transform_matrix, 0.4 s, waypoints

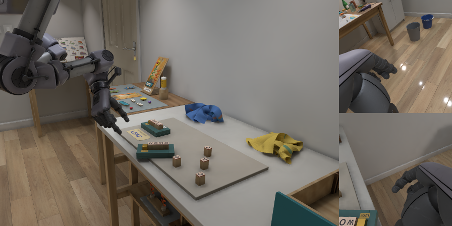R 129 -291 122, 28 -51 -81, -95 -24 -17, 48, tips 15 3 124, 24 90 125, 5 44 74, -11 40 66, -27 38 59. L 318 350 175, 29 9 -95, 44 -90 5, 96, tips 15 12 123, 26 -105 124, 5 -106 125, -16 -106 122, -40 -102 103. Base. Camera -553 -830 458, 84 44 -32, 46 -89 0
right matrix: 0.111 -0.955 0.276 0.129 -0.822 -0.244 -0.515 -0.291 0.559 -0.170 -0.812 0.122; gripper: 0.048; thumb: 0.015 0.003 0.124; index: 0.024 0.090 0.125; middle: 0.005 0.044 0.074; ring: -0.011 0.040 0.066; little: -0.027 0.038 0.059
left matrix: 0.848 0.442 0.292 0.318 0.435 -0.896 0.093 0.350 0.303 0.048 -0.952 0.175; gripper: 0.096; thumb: 0.015 0.012 0.123; index: 0.026 -0.105 0.124; middle: 0.005 -0.106 0.125; ring: -0.016 -0.106 0.122; little: -0.040 -0.102 0.103
base: 0.000 0.000 0.000

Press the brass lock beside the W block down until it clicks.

right matrix: 0.111 -0.955 0.275 0.128 -0.820 -0.244 -0.517 -0.290 0.561 -0.168 -0.811 0.122; gripper: 0.049; index: 0.025 0.089 0.125
left matrix: 0.848 0.442 0.293 0.319 0.435 -0.896 0.093 0.349 0.303 0.048 -0.952 0.175
